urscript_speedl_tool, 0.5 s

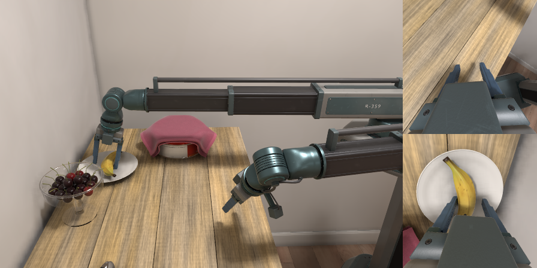R -326 611 966, -24 97 0, -97 -24 -3, 60. L 88 576 713, -23 82 52, 77 -17 61, 48. Camera 1499, 0 46 89, 100 0 0

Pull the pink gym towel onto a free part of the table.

speedl(in_tool([-0.001, 0.028, -0.099, -0.07, -0.01, 0.00]), a=5) # right
rq_move(65) # right
speedl(in_tool([0.059, 0.018, -0.088, -0.01, 0.04, 0.00]), a=5) # left
rq_move(103) # left
